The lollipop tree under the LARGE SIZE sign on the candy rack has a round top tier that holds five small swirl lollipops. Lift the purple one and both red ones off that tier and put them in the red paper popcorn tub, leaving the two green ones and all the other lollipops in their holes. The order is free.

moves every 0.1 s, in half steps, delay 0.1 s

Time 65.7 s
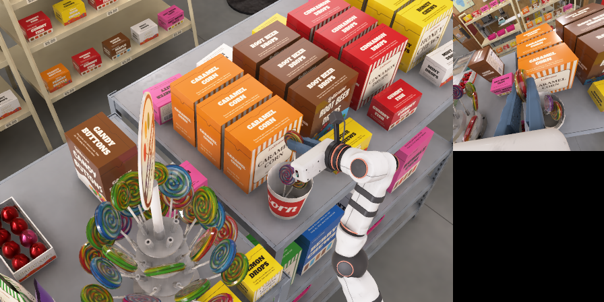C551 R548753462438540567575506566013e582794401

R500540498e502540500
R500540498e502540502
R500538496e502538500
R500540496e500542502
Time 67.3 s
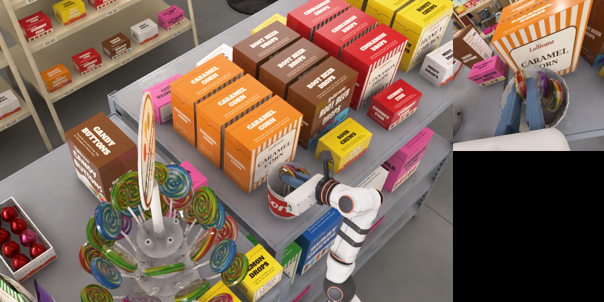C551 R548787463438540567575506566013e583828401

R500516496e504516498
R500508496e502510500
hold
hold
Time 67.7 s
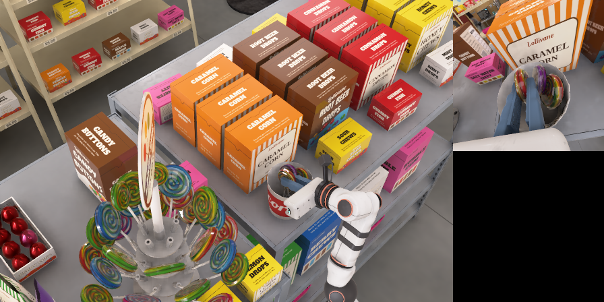C551 R548789462438540567575506566013e584830400

R500500498500500500517
hold
hold
hold
hold
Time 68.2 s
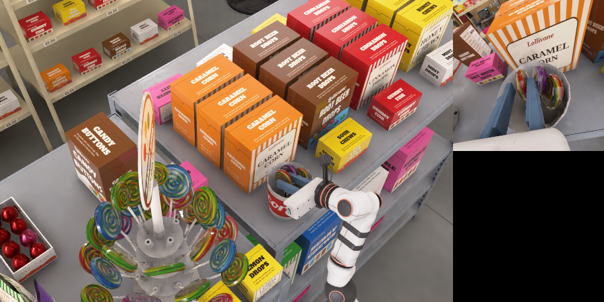C551 R548790462438540567575506566030e584830400

R510494487
R519484476
R530472465
R537466458
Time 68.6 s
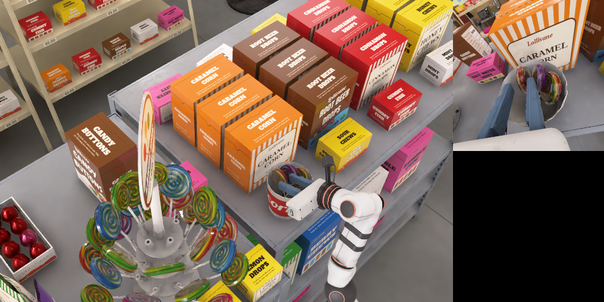C551 R550788460438540567575506566030e584829399

R540462456
R538460456
R533464462
R528470469
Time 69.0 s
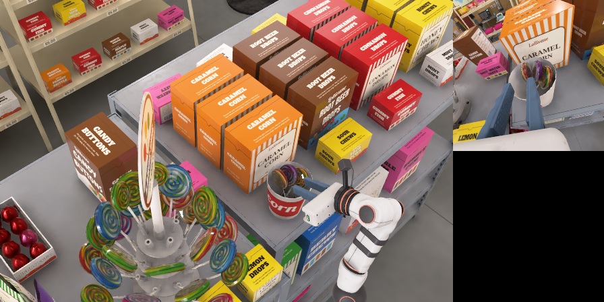C551 R559779450437540567575506566030e590821392

R516480482
hold
R498500498
hold
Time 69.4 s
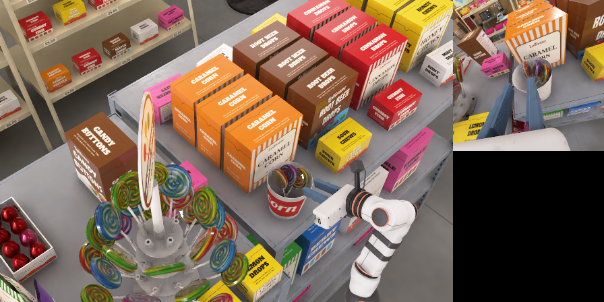C551 R562775447438540567575506566030e593818390

hold
R500492496e496494502
R500476496e496478502
R498462496e500464502
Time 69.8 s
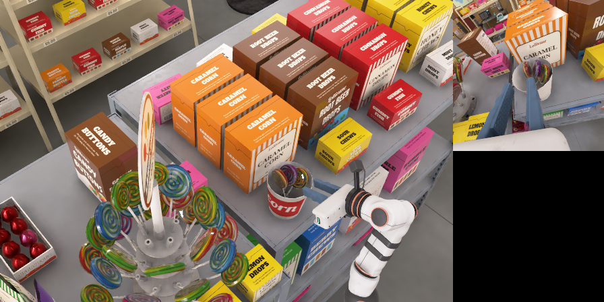C551 R562775447438540567575506566030e593818390

R498456498e506458501
R500458498e500460502
R500470498e494472503
hold
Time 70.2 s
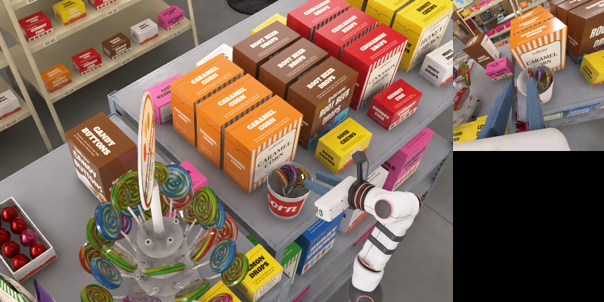C551 R562766447438540567575506566030e593809390

hold
hold
hold
hold
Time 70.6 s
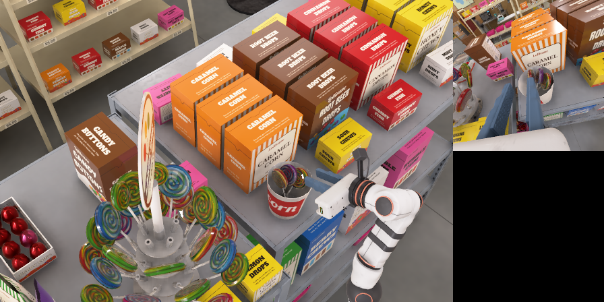C551 R562765447438540567575506566030e593807390

hold
hold
hold
hold
